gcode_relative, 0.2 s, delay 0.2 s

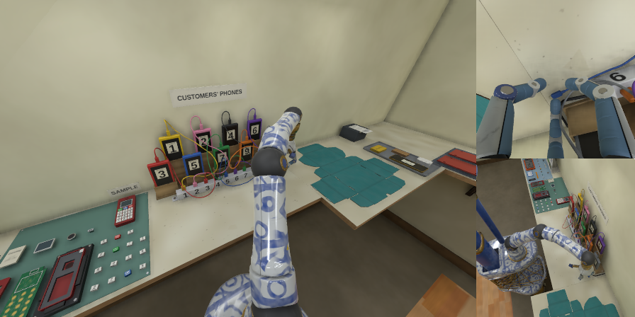R 497 -367 37, 2 0 -100, 81 59 2, 34, tips 0 -25 147, 22 13 146, -22 12 147. Base. Head -26 35. Camera 20 112 516, 74 -36 -57, -44 -90 0

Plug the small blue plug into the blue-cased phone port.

G91 G1 X2.5 Y0.3 Z-7.6 A0.0 B0.0 C0.0 S34.1
